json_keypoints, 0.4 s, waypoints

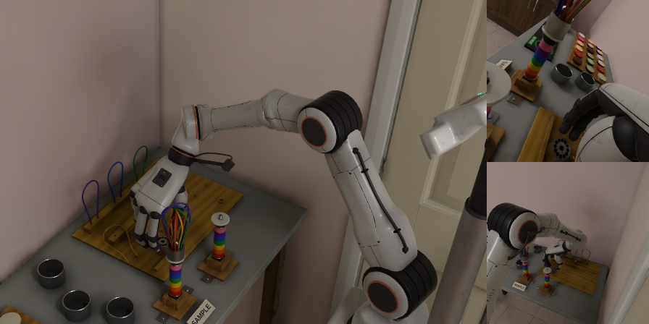R 633 3 47, 0 0 -100, 17 99 0, 43, tips 22 34 176, 33 99 178, 9 99 178, -14 57 94, -30 56 84. Base. Camera -148 1135 1395, 36 -69 -63, -86 -50 6
{"arm": {"points": [632.6, 3.0, 167.3, 627.6, -28.6, 47.4, 638.1, 34.0, 47.3], "thumb": [21.5, 34.1, 176.3], "index": [33.4, 99.0, 177.7], "middle": [8.7, 98.7, 177.6], "ring": [-13.8, 57.1, 93.9], "little": [-30.0, 55.8, 84.5]}, "base": [0.0, 0.0, 0.000]}

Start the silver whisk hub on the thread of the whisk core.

{"arm": {"points": [632.3, 4.3, 148.0, 627.1, -27.4, 28.1, 637.8, 35.5, 28.0], "thumb": [21.7, 34.0, 176.3], "index": [33.3, 99.1, 177.6], "middle": [8.7, 98.9, 177.7], "ring": [-13.8, 57.2, 93.9], "little": [-29.6, 55.8, 84.6]}}
